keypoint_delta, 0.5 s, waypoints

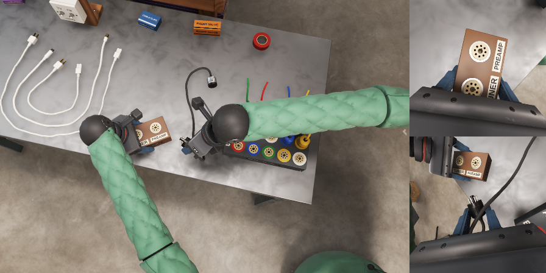R -33 829 208, -47 88 -2, 60 34 72, 32. L -185 946 265, 43 89 17, 37 0 -93, 77. Camera 967, 1 96 27, 100 -1 0

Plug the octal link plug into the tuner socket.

R501500501505504506493497492 L485524465557453542548453528
